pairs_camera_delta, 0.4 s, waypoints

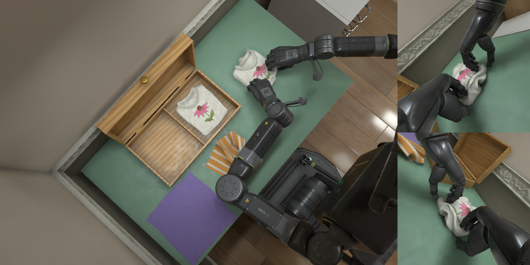R 309 -260 1373, -16 15 98, -99 -3 -16, 26, tips 15 26 124, 21 67 125, 4 66 125, -13 65 122, -28 68 109. L 247 -163 1357, -6 0 100, 33 94 2, 24, tips 15 -28 125, 21 -66 126, 4 -67 126, -13 -67 121, -28 -68 109. Base. Camera 2115, 0 -15 -99

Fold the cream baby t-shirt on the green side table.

R: position x=-5 y=+0 z=+2 rotation rx=+0.0 ry=+0.3 rz=+0.0 grip=-11 thumb thumb_x=+0 thumb_y=+5 thumb_z=+0 index index_x=+0 index_y=-7 index_z=+0 middle middle_x=+0 middle_y=-8 middle_z=+0 ring ring_x=+0 ring_y=-10 ring_z=+0 little little_x=+0 little_y=-9 little_z=+0 | L: position x=-2 y=-5 z=+2 rotation rx=-0.3 ry=+0.0 rz=+0.0 grip=-17 thumb thumb_x=+0 thumb_y=-8 thumb_z=+0 index index_x=+0 index_y=+11 index_z=-1 middle middle_x=+0 middle_y=+10 middle_z=+0 ring ring_x=+0 ring_y=+8 ring_z=+0 little little_x=+0 little_y=+8 little_z=+0 | base forward=+0 left=+0 turn_left=+0.0
